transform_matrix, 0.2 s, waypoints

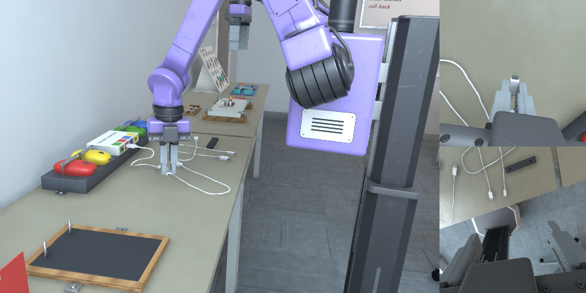R 355 -232 350, 0 0 -100, 0 -100 0, 94. L 396 192 80, 0 0 -100, 85 53 0, 11. Base. Camera 22 977 413, 29 -91 -30, -95 -31 4
right matrix: 1.000 0.001 0.002 0.355 0.001 -1.000 0.002 -0.232 0.002 -0.002 -1.000 0.350; gripper: 0.094
left matrix: -0.527 0.850 0.003 0.396 0.850 0.527 0.000 0.192 -0.002 0.002 -1.000 0.080; gripper: 0.011
base: 0.000 0.000 0.000

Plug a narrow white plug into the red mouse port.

right matrix: 1.000 0.001 0.002 0.356 0.001 -1.000 0.001 -0.232 0.002 -0.001 -1.000 0.350
left matrix: -0.083 0.997 0.002 0.434 0.996 0.083 0.007 0.193 0.007 0.003 -1.000 0.085; gripper: 0.000
